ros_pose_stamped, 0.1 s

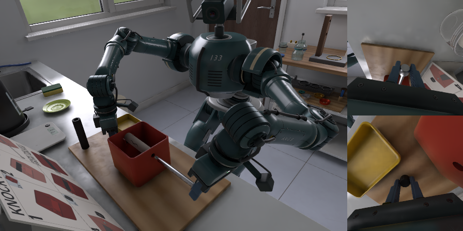R 557 -18 31, 0 0 -100, 47 88 1, 26. L 547 359 92, 16 -35 -92, 99 1 17, 26. Base. Camera 806 594 512, -55 -65 -53, -73 68 -7
right_pose: {position: {x: 0.5570, y: -0.0178, z: 0.0312}, orientation: {x: 0.243, y: 0.970, z: 0.002, w: 0.002}}
right_gripper: {position: 0.0264}
left_pose: {position: {x: 0.5475, y: 0.3590, z: 0.0921}, orientation: {x: 0.702, y: 0.685, z: -0.063, w: 0.184}}
left_gripper: {position: 0.0260}
base: {forward: 0.0000, left: 0.0000, turn_left: 0.000}

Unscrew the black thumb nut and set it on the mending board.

right_pose: {position: {x: 0.5570, y: -0.0177, z: 0.0312}, orientation: {x: 0.243, y: 0.970, z: 0.003, w: 0.001}}
right_gripper: {position: 0.0414}
left_pose: {position: {x: 0.5475, y: 0.3589, z: 0.0928}, orientation: {x: 0.702, y: 0.684, z: -0.064, w: 0.186}}
left_gripper: {position: 0.0141}
base: {forward: -0.0002, left: -0.0001, turn_left: 0.000}
